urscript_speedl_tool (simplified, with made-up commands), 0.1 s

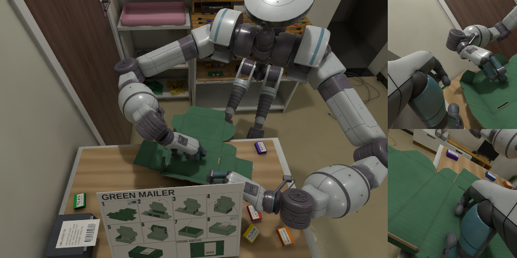R -19 804 469, 1 100 4, 98 -1 -19, 27, tips 24 25 133, 25 90 134, 8 55 93. L 81 716 297, -58 79 22, 74 62 -27, 26, tips 24 -26 133, 25 -91 135, 8 -54 93. Base. Camera 818, 1 79 61, 100 -1 0

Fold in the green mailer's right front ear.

right: speedl(in_tool([-0.002, 0.002, 0.032, 0.00, 0.00, 0.00]), a=5)
right: rq_move(197)
right: set_thumb([0.000, 0.000, 0.000])
right: set_index([0.000, 0.000, 0.000])
right: set_middle([0.000, 0.000, 0.000])
left: speedl(in_tool([0.005, 0.063, 0.092, 0.00, 0.00, 0.00]), a=5)
left: rq_move(198)
left: set_thumb([0.000, 0.000, 0.000])
left: set_index([0.000, 0.000, 0.000])
left: set_middle([0.000, 0.000, 0.000])
set_base([0.000, 0.000, 0.00])
